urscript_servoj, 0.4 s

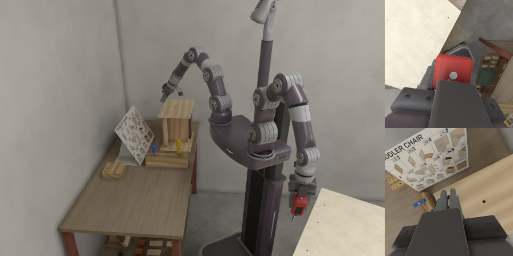R joints 80 26 21 88 43 24 -69, 214 -690 1145, 35 -37 -86, -73 -68 -1, 8. L joints 84 -2 41 109 0 31 -34, 89 479 1106, 0 0 -100, 77 -64 0, 46. Torso joints 859. Base. Camera 851 1135 1908, -38 -81 -45, -90 43 0
servoj([1.3898, 0.4620, 0.3646, 1.5409, 0.7501, 0.4175, -1.2030]) # right
rq_move(233) # right
servoj([1.4730, -0.0337, 0.7199, 1.9084, 0.0059, 0.5470, -0.5977]) # left
rq_move(131) # left
set_torso([0.859])
set_base([0.000, 0.000, 0.0000])

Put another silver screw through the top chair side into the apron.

servoj([1.3991, 0.4710, 0.3792, 1.5304, 0.7722, 0.4133, -1.2358]) # right
rq_move(255) # right
servoj([1.4736, -0.0369, 0.7186, 1.9105, 0.0070, 0.5478, -0.5991]) # left
rq_move(158) # left
set_base([0.000, 0.000, -0.0001])
